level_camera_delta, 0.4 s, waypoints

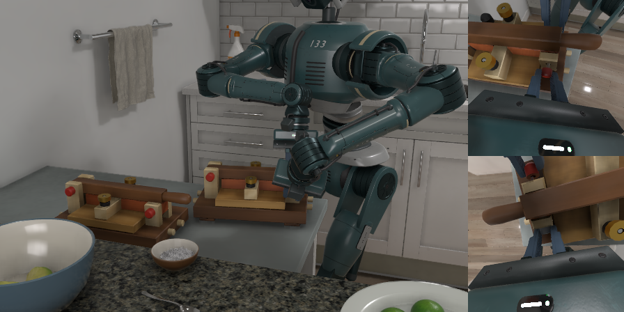R 151 466 1246, -4 97 -25, -99 0 16, 19. L 135 468 1136, -6 69 72, 96 24 -15, 19. Base. Camera 543, 0 31 95, 100 1 0

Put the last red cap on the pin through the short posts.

R500500500500500500481 L502499509500500500482 B500500500
